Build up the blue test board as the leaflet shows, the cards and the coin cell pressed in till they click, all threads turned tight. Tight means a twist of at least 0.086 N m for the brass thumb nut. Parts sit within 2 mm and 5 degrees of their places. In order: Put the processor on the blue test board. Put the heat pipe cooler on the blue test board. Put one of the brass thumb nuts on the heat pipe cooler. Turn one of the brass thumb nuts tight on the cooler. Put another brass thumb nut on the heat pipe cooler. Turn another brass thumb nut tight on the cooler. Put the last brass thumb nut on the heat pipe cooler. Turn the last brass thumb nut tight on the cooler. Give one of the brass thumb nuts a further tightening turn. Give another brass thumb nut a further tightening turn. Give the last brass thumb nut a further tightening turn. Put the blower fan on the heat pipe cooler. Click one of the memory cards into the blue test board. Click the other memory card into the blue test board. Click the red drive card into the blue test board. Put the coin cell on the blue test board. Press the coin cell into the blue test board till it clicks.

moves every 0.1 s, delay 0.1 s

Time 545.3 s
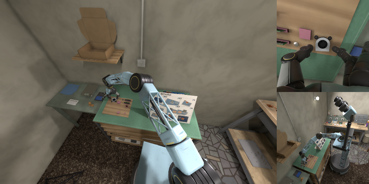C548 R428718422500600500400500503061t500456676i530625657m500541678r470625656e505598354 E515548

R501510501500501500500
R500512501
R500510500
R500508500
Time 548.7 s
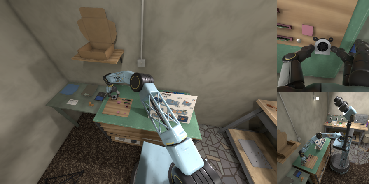C548 R430714426500600500400500505052t500461676i530606671m500536678r470606671e506597354 E515548

R538490523500501500500e527493509
R547491520e534489510
R550493515500501500500
R550495510500501500500
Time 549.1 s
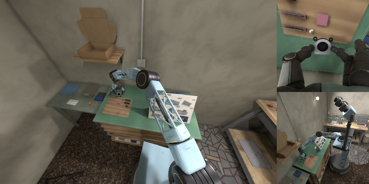C548 R446710434500600500400500506052t500461676i530606671m500536678r470606671e516594357 E515548

R550496508500502500500
R551496506
R552498504
R552497503
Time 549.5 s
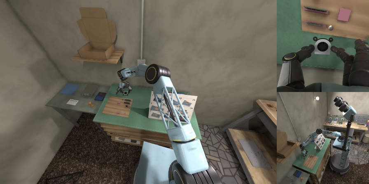C548 R466709437500600500400500508052t500461676i530606671m500536678r470606671e530587358 E515548

R552498502499501500500
R552498501
R552499499
R551498499500501500500
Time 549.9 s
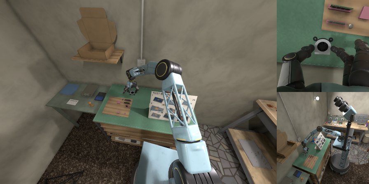C548 R487709437500600500400500508052t500461676i530606671m500536678r470606671e543580358 E515548

R551498498e536488497
R552499498e535489496
R552500497499501500500e533490495
R551500497e531490494
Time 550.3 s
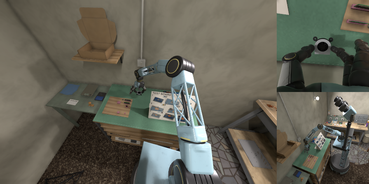C548 R508708436500600500400500509052t500461676i530606671m500536678r470606671e557574357 E515548

R551499497500501499500e531491494
R553500497500501499500e531491493
R552501496
R551500497499501500500
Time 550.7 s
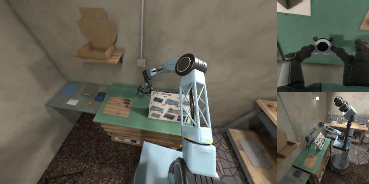C548 R528709435500600500401500511052t500461676i530606671m500536678r470606671e570571354 E515548

R551500497
R552500498500501500500
R552502498500501500500
R551502499
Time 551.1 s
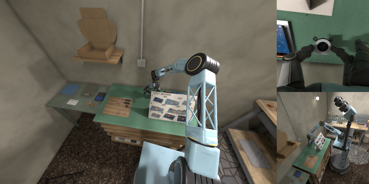C548 R549709433500600499401500512052t500461676i530606671m500536678r470606671e582569351 E515548

R551503500500501500500
R552503501
R552503502500501500500
R551504503500501500500
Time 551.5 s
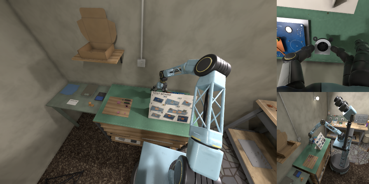C548 R570710433500600499401500513052t500461676i530606671m500536678r470606671e593569348 E515548

R549504504
R542505504500501499500
R534505505
R523506504e514510498
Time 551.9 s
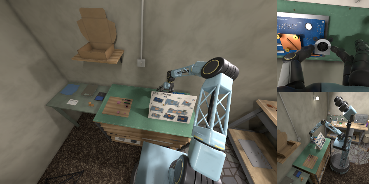C548 R588712435500600499401500514052t500461676i530606671m500536678r470606671e603572346 E515548

R518505503e512508498
R511504501e507506499
R507504501e504504500
R503504501e501502500
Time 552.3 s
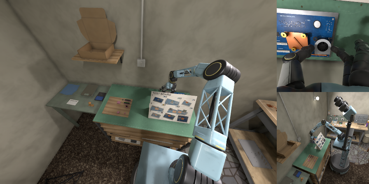C548 R594714436500600499401500514052t500461676i530606671m500536678r470606671e607575345 E515548

hold
hold
hold
hold
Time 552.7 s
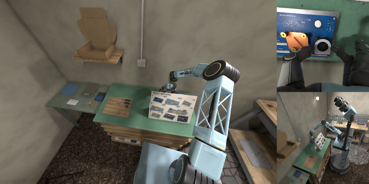C548 R595715436500600499401500514052t500461676i530606671m500536678r470606671e608576345 E515548

R500502499
R500504499500501500500
R501506499
R501506500
R500505500
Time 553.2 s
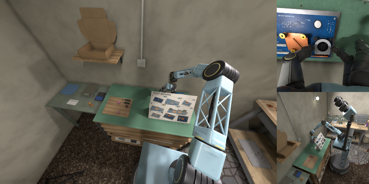C548 R595716436500600499401500515052t500461676i530606671m500536678r470606671e608577346 E515548

R500504500
R500503500
R500502499
R500501500
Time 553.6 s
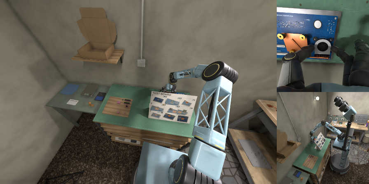C548 R595718436500600499401500515052t500461676i530606671m500536678r470606671e608578346 E515548

hold
hold
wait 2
Rt500502500m500497500
R500499500t500501500m500499500
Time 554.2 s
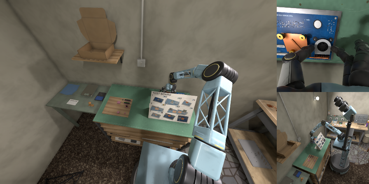C548 R595718436500600499401500515052t500461676i530606671m500536678r470606671e608578346 E515548

R499499500t500499500m500501500
Rt500499500
R498499500t500498500m500501500
Rm500502500
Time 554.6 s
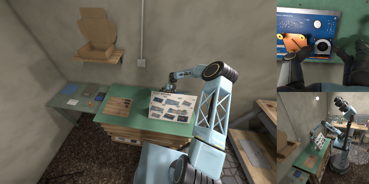C548 R595718436500600499401500515054t500460676i530606671m500537678r470606671e608578346 E515548

R499498500t500497500m500503500
R500497500t500497500
R500494500t500498500i500501499r500501499
R500492500i500510494m500501500r500510494
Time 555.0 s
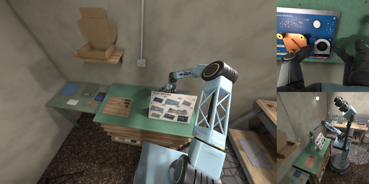C548 R595717436500600499401500515059t500457676i530606671m500539678r470606671e607577346 E515548

R500489500i500514490m500501500r500513491
R500487499i500512491r500513490
R501486499i500505496m500501500r500509493
R501489500i500504497r500506495
